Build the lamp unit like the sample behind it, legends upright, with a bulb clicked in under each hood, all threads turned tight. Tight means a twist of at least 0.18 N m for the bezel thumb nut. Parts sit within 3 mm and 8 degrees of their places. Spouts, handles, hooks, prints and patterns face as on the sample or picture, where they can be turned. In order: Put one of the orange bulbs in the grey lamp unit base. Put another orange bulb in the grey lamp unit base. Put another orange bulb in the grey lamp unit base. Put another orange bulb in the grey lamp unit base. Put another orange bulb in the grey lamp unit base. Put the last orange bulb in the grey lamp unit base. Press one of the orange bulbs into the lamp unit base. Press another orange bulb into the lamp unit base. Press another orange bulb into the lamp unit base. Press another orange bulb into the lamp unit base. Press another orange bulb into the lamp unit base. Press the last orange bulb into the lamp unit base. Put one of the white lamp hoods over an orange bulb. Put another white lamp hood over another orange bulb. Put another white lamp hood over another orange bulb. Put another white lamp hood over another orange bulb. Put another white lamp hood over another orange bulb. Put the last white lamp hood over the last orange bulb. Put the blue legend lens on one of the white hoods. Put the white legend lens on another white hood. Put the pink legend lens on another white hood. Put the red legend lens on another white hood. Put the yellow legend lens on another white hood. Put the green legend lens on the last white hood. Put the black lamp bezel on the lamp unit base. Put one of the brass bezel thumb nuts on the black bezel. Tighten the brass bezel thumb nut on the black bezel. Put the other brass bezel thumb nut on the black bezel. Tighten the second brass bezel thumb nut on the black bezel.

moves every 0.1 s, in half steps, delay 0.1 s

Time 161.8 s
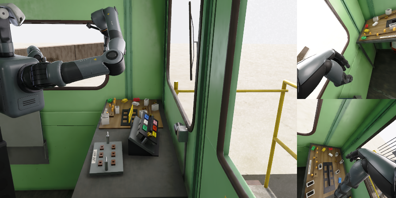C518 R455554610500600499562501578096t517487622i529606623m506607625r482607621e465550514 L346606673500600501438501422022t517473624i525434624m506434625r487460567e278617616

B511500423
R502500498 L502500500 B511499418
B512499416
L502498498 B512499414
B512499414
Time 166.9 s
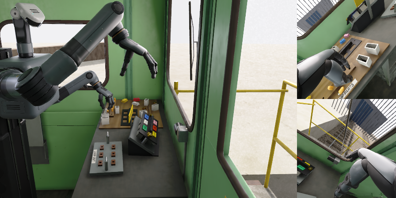C518 R493553487499600500600501496096t517487622i529606623m506607625r482607621e424549425 L433643638500600500402500519022t517473624i525434625m506434625r487460567e338627605

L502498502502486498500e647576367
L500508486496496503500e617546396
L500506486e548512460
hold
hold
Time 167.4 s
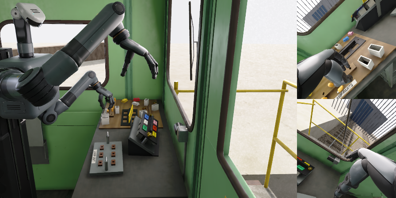C518 R494554486499600500600501496096t517487622i529606623m506607625r482607621e424549424 L433643638500600501400500509023t517473624i525434625m506433625r487460567e359637585

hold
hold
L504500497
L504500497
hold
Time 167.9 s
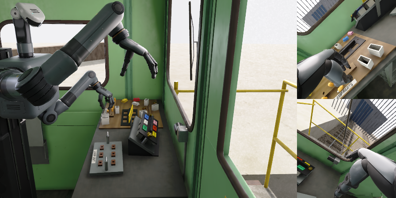C518 R493554487499600500600501496096t517487622i529606623m506607625r482607621e424549424 L433643638500600501400500509023t517473624i525434625m506433625r487460567e359637585

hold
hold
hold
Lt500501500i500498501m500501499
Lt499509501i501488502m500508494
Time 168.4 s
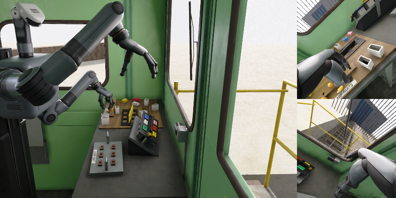C518 R493554487499600500600501496096t517487622i529606623m506607625r482607621e424549424 L433643638500600501400500509023t517473624i525433625m506434625r487460567e359637585

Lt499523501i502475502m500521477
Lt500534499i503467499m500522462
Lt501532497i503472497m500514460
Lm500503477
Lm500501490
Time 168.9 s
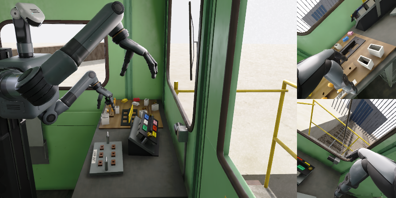C518 R493554487499600500600501496096t517487622i529606623m506607625r482607621e424549424 L433643638500600501400500509067t517510623i529396624m506457580r487460567e359637585

Lm500500495
Lm500499496
L501492504t500495501i500505501m500499497e511502502
L502478512t500489502i499511502e528506512
L503478518498490500500t500487502i499512501e517504518
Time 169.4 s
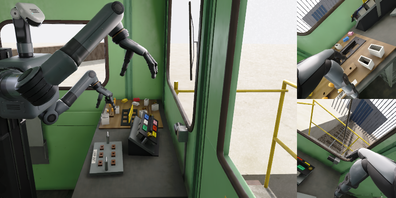C518 R493554487499600500600501496096t517487622i529606623m506607625r482607621e424549424 L433641638500600501400500509068t517511622i529398624m506456575r487460567e360637585

L502494522496474501500t500488501i499512497e486498516
L501506520496460501500i499510493e467494507
L501508516496452501500i499511487e499500472
L500506512496446501500t499498496i499512487e534504446
L503508508494446501500t499494492i499510491e530502447
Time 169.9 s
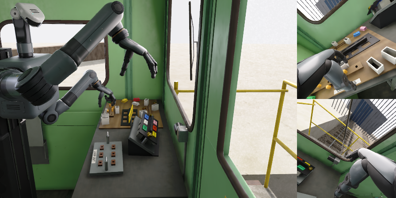C518 R493553487500600500600500496096t517487622i529606623m506607625r482607621e424549425 L434640643500600497402499478043t517497624i527418616m506456575r487460567e360637586

L503508508494446499500t500489484i500504496e499498470
L500508510496446499500t501490486i500502499e478496487
L498508512496448499500t500492492e471494495
L500508510496448499500t500495503i499509497m500500499r500500499e474494500
L499508508495446497500t500501501i500501500m500499500r500499500e476496502
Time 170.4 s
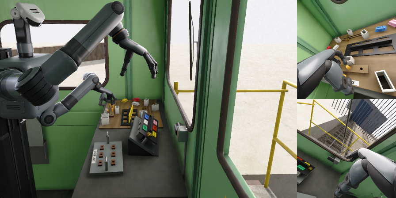C518 R493553487499600500600500496096t517487622i529606623m506607625r482607621e424549425 L434643646504600492425498434026t517484609i526425609m506456575r487460567e360637579

L501508508497446496500t500499499i500503499m500499500r500500499e481498505
L501508508497446496500t501488494i499509497m500500498r500500498e485498510
L500510510497446496500t500500497i500497500m500501500r500500501e488498514
L500510510497446494500t500499498i500497501r500500501e493498517
L499510508497448494500t500505500i501492502e497500521
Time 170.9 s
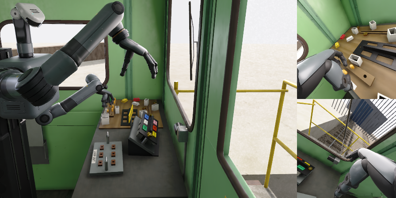C518 R493554487499600500600501496096t517487622i529606623m506607625r482607621e424550425 L435645648511599493466497406017t518478607i526432607m506456574r487460566e355636581

L499508508497448496500t500502500m500500501e500502526
L499508508497446496500e505502530
L501508508499448494500e507502533
L501508506499452494500e508502535
L499508506499460496500e508500535
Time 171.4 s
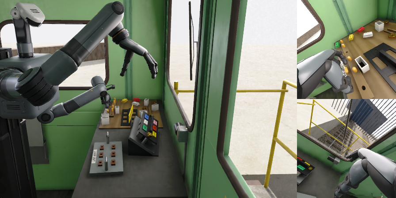C518 R493554487499600500600501496096t517487622i529606623m506607625r482607621e424550425 L435647651519598499517496402023t517481607i526426609m506457575r487460567e356636590

L499508508500470498500e503498532
L501506506500482498500e502498524
L500502502
hold
hold
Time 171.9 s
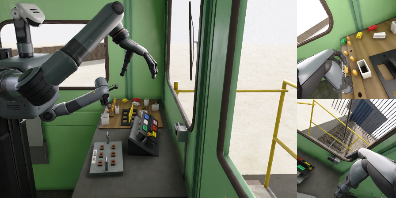C518 R493554487499600500600501496096t517487622i529606623m506607625r482607621e424550425 L435649652521598502532495405023t517481607i526426609m506457575r487460567e356636594

hold
hold
L498500502
hold
L498500500
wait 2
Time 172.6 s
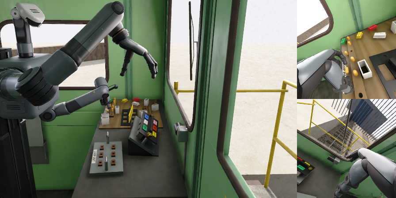C518 R493554487499600500600501496096t517487622i529606623m506607625r482607621e424549425 L435649652521598502532495405023t517481607i526426609m506457575r487460567e356636594

L495502507e491496509
L488504516500498500500e482494517
L485506521e479492520
L485510521e477490518
L488514516502498500500e478490516
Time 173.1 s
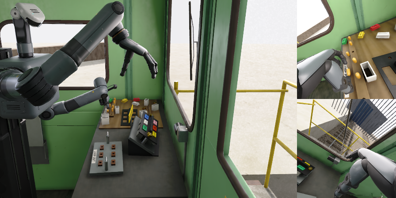C518 R493554487499600500600501496096t517487622i529606623m506607625r482607621e424549425 L432650655521598502532495406023t517481607i526426609m506457575r487460567e353635597

L493520509e480492511
L497524505e482492511
L498526500e482492511
L500522500e484492513
L500514500e488492512
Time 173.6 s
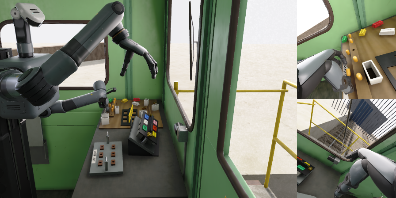C518 R493554487499600500600501496096t517487622i529606623m506607625r482607621e424549425 L431656657521598503533496406023t517481607i526426609m506457575r487460567e347632601

Le493496507
hold
L500500500
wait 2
L502500500
L502502500
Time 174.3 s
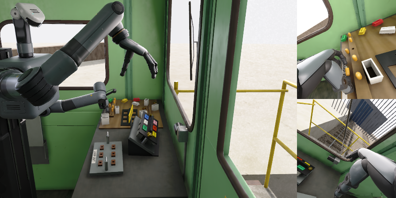C518 R493554487499600500600501496096t517487622i529606623m506607625r482607621e424549425 L431657657521598503533496406023t517481607i526426609m506457575r487460567e346631602

hold
L500502500
L500504500
hold
L500502500
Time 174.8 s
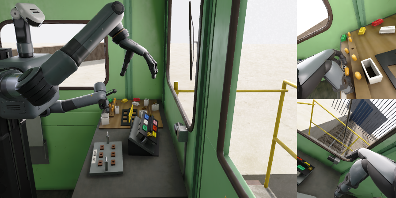C518 R493554487499600500600501496096t517487622i529606623m506607625r482607621e424549425 L431658657521598503533496406023t517481607i526426609m506457575r487460567e347631602

L500502500
L500504500
hold
L500500500i500499501
hold
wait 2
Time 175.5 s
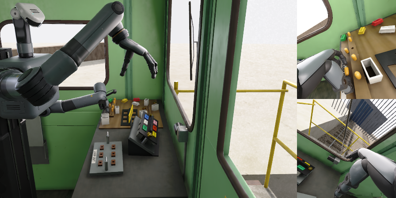C518 R493554487499600500600501496096t517487622i529606623m506607625r482607621e424550425 L431658657521598503533496406023t517481607i526426609m506457575r487460567e347631602

Li500499501
hold
Lt500497500i500503501
Lt500495500i500505500
hold
L502502498i500505500
Lt500498500i500505500
Li500505500
L500500500t500502500i500501500
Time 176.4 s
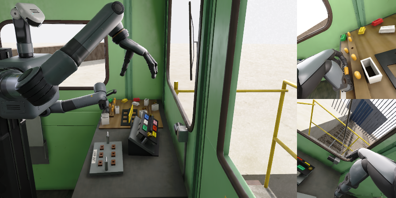C518 R493554487499600500600501496096t517487622i529606623m506607625r482607621e424549425 L432658657521598503533496406015t517476607i526433609m506457575r487460567e347631602

Lt500500499i500501499m500500498r500500498
Lm500500497r500500497
Lt500496499i500502499
Lt500497500m500500497r500500497
Lm500500497r500500497
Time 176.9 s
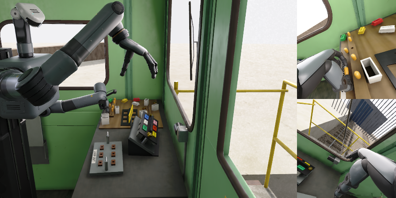C518 R493554487499600500600501496096t517487622i529606623m506607625r482607621e424549425 L432658657521598503533496406015t517477607i526434608m506457573r487460564e347631602

Li500503500m500500497
L500496500m500500497r500499498
L500478500t500499500
L503458493m500500499
L516444473
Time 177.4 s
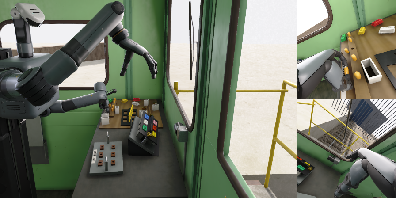C518 R493554487499600500600501496096t517487622i529606623m506607625r482607621e424549425 L432656657521598503533496406014t517475608i526433609m506456568r487459561e347632602

L531442451500504500500m500500501
L545456426500514500500e534508507
L550474411500524500500e527506506
L551484405500530500500e523506502
L549488403498536500500e524508496
